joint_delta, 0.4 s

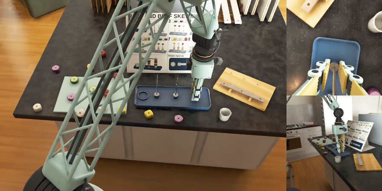R joints 34 40 109 0 31 -125, 640 -415 41, 0 0 -100, -100 -2 0, 25. Torso joints 163. Camera -220 -251 1018, 65 6 -76, 9 -100 -1

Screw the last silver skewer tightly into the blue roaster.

R500500499504502859475
